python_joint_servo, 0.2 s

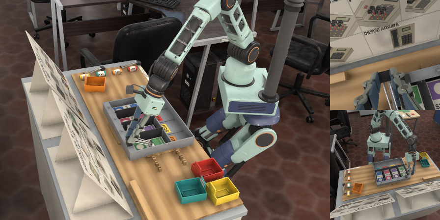R joints -41 32 10 92 -26 37 43, 488 443 134, 38 17 -91, 40 -92 -1, 21. Torso joints 290. Base. Camera 453 1570 1103, -6 -80 -60, -100 2 7
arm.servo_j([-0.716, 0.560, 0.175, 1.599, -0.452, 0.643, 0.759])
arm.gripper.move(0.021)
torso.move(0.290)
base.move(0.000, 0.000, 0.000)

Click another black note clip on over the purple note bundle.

arm.servo_j([-0.607, 0.497, 0.189, 1.702, -0.423, 0.590, 0.662])
arm.gripper.move(0.012)
